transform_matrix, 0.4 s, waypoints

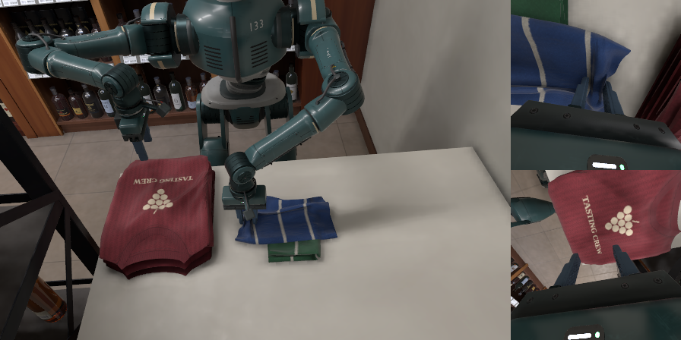R 350 -254 1000, -1 -1 -100, 100 1 -1, 60. L 473 2 814, 1 2 -100, -8 -100 -2, 27. Base. Camera 1088 51 1678, -68 -2 -73, 4 100 -6
right matrix: -0.007 1.000 -0.010 0.350 1.000 0.007 -0.010 -0.254 -0.010 -0.010 -1.000 1.000; gripper: 0.060
left matrix: 0.997 -0.075 0.007 0.473 -0.075 -0.997 0.019 0.002 0.006 -0.020 -1.000 0.814; gripper: 0.027
base: 0.000 0.000 0.000

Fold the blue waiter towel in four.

right matrix: -0.007 1.000 -0.010 0.351 1.000 0.007 -0.010 -0.254 -0.009 -0.011 -1.000 1.000
left matrix: 0.997 -0.073 0.007 0.472 -0.073 -0.997 0.013 0.001 0.006 -0.014 -1.000 0.809; gripper: 0.021
